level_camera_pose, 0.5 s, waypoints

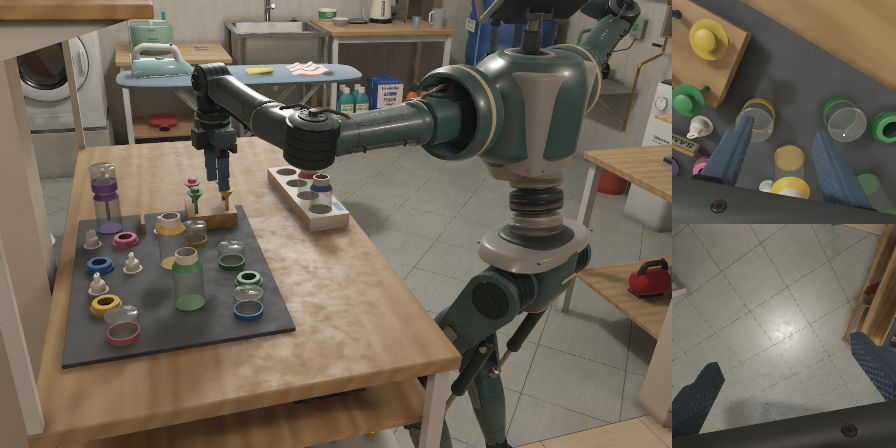R 500 289 1797, 0 100 0, -72 0 -69, 110. L -230 478 1171, 0 100 1, 54 1 -84, 52. Base. Camera 639, 2 44 90, 100 -3 0
R625572699500600500428500431110 L442620543500600501554501416052 B500500500

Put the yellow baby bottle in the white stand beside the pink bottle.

L423618519499600501554501416055
